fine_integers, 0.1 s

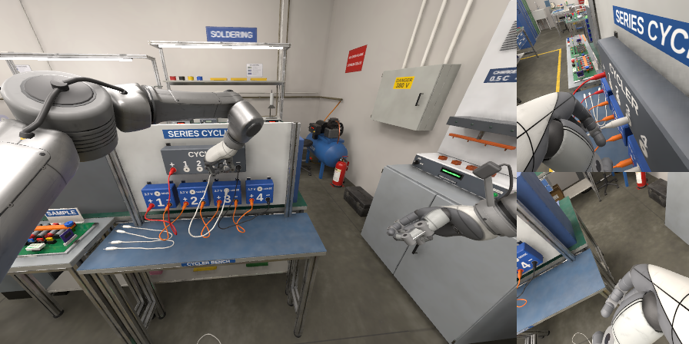R 416 -345 1030, 5 82 -58, 77 -40 -50, 10, tips 17 32 122, 18 70 124, 7 47 80, -11 44 72. L 719 75 1065, 38 -8 -92, 7 -99 12, 7, tips 17 -34 122, 19 -67 124, 7 -47 78, -11 -44 69. Base. Camera 147 -10 1341, 90 -7 -44, -8 -100 0
41604,-34495,103007,-20402,-9216,-5426,1050,1659,3175,12212,1781,7009,12381,687,4680,7966,-1058,4374,7153,71878,7549,106491,29799,1317,5833,719,1695,-3383,12187,1897,-6718,12369,699,-4725,7769,-1085,-4391,6884,0,0,0

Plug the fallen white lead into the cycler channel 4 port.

41529,-34484,103044,-20415,-9220,-5434,1034,1686,3135,12199,1773,7006,12409,682,4696,7993,-1061,4361,7089,67638,7941,107687,29790,1194,5812,1174,1610,-3129,12184,1839,-7068,12386,698,-4727,7959,-1087,-4355,7046,3,0,0
